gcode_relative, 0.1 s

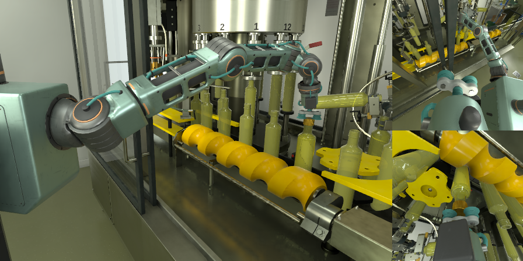R 501 -779 406, 14 -16 -98, 6 99 -15, 40. L 380 21 806, 12 -79 -60, -99 -6 -11, 40. Camera -477 -585 666, 93 19 -31, 20 -98 0

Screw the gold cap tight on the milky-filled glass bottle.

T1 G91 G1 X-1.5 Y1.0 Z4.8 A0.3 B-0.5 C-3.2 S40.0
